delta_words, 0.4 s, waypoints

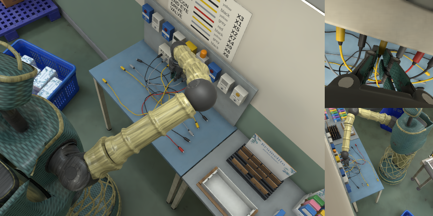R 154 1291 940, 3 100 2, 65 -1 -76, 13. Base. Camera 2272, 5 87 49, 100 -6 0

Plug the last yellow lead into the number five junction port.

R right 7 away 5 tipaway 0 close 13 B500500500
